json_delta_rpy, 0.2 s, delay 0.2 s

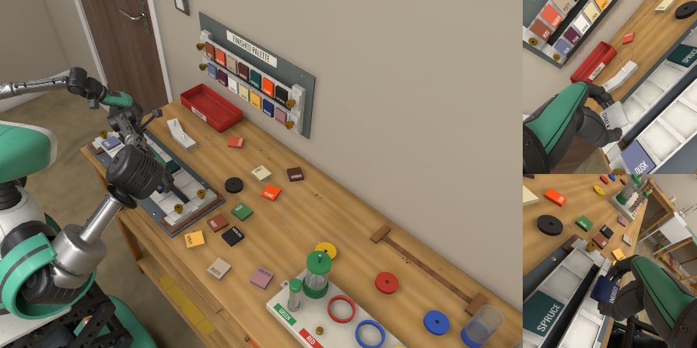R 457 -24 86, 0 0 -100, 5 -100 0, 42, tips 15 19 124, 23 75 125, 6 75 125, -10 43 56, -22 42 51. L 516 257 111, 0 0 -100, -97 26 0, 42, tips 15 -18 124, 24 -75 125, 6 -75 125, -10 -43 56, -22 -42 51. Base. Camera 103 -862 1042, 46 50 -73, 74 -68 -1

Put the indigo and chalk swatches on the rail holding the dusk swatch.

{"right": {"position": {"x": -0.2, "y": 0.5, "z": -10.5}, "grip": 0.27}, "left": {"grip": 0.28}}
